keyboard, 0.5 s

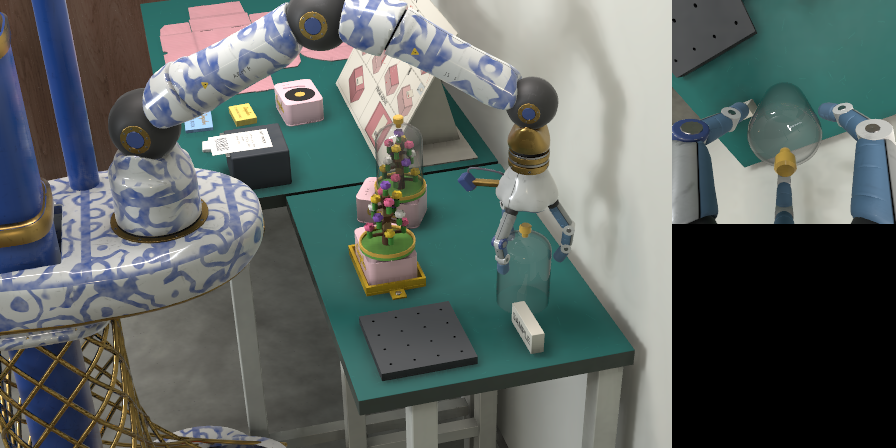R 238 958 1445, -1 100 1, 68 0 73, 89, tips 0 -53 147, 45 26 147, -45 26 147. Base. Camera 1053, -3 53 85, 100 5 0

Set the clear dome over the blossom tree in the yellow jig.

> f2 x24 thumb 0 7 0 index -1 0 0 middle 1 0 -1
